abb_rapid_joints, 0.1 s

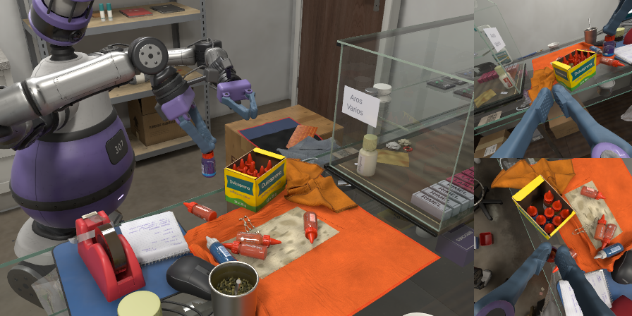R joints 136 55 -114 94 -78 77 28, 558 -336 143, 49 8 -87, 15 -99 0, 8. L joints 93 22 -84 93 -130 26 43, 599 -99 114, 57 -80 -21, -81 -58 0, 2. Torso joints 114. Camera 806 -1128 564, -20 85 -48, 97 22 -1
T_ROB_R: MoveAbsJ [136.1,55.3,-113.8,94.1,-77.5,76.9,27.7], vmax, fine, tool0;
T_ROB_R: g_MoveTo 7.9;
T_ROB_L: MoveAbsJ [92.8,21.6,-83.9,93.3,-129.5,25.9,43.3], vmax, fine, tool0;
T_ROB_L: g_MoveTo 2.1;
Set_torso [113.9];

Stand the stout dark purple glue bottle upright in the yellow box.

T_ROB_R: MoveAbsJ [136.5,46.8,-113.5,85.9,-77.7,79.3,34.5], vmax, fine, tool0;
T_ROB_R: g_MoveTo 5.2;
T_ROB_L: MoveAbsJ [92.8,21.7,-84.0,93.3,-129.5,25.8,43.2], vmax, fine, tool0;
T_ROB_L: g_MoveTo 6.0;
